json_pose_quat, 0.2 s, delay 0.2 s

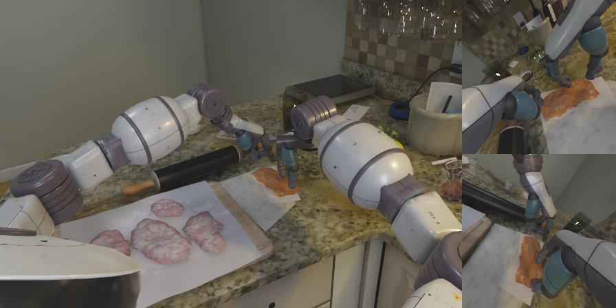R 946 -113 41, 0 0 -100, 89 46 0, 36, tips 21 30 153, 30 86 154, 6 86 154. L 1009 14 37, 0 0 -100, -77 64 0, 0, tips 44 -95 118, 40 -131 153, 7 -49 80. Camera -8 -280 636, 83 29 -47, 29 -95 -6
{"right": {"position": [0.946, -0.113, 0.041], "rotation": [0.000, -0.517, -0.856, -0.002], "gripper": 0.036, "thumb": [0.021, 0.030, 0.153], "index": [0.030, 0.086, 0.154], "middle": [0.006, 0.086, 0.154]}, "left": {"position": [1.009, 0.014, 0.037], "rotation": [0.002, -0.425, 0.905, -0.001], "gripper": 0.000, "thumb": [0.044, -0.095, 0.118], "index": [0.040, -0.131, 0.153], "middle": [0.007, -0.049, 0.080]}}

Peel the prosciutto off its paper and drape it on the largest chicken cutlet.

{"right": {"position": [0.943, -0.115, 0.034], "gripper": 0.040, "thumb": [0.021, 0.028, 0.153], "index": [0.030, 0.088, 0.154], "middle": [0.006, 0.088, 0.154]}, "left": {"thumb": [0.044, -0.096, 0.117], "index": [0.040, -0.136, 0.150]}}
